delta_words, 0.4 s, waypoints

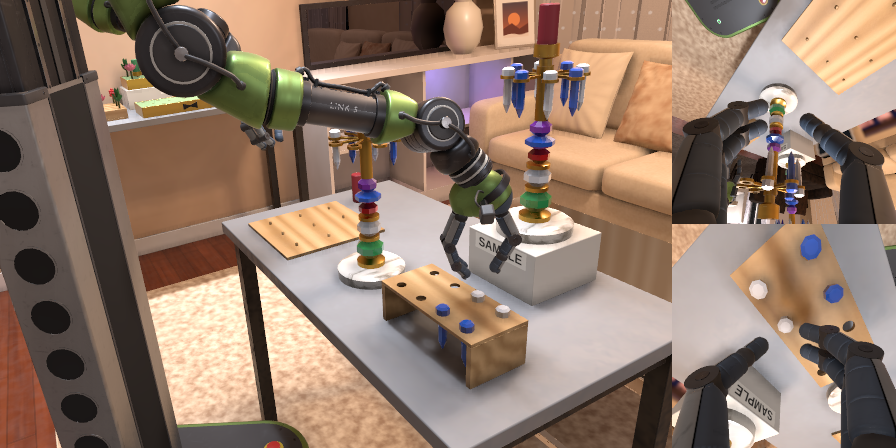R 194 405 769, 2 100 0, -100 2 2, 31, tips 0 -24 145, 12 23 147, -12 23 147. L -152 269 1127, 31 94 -14, 43 0 90, 31, tips 0 25 145, 12 -24 147, -12 -24 147. Base. Camera 538, -3 39 92, 100 7 0

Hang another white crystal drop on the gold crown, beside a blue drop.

R down 45 near 1 tipaway 0 close 1t500500500i500500500m500500500 L right 0 close 1t500499500i500500500m500500500
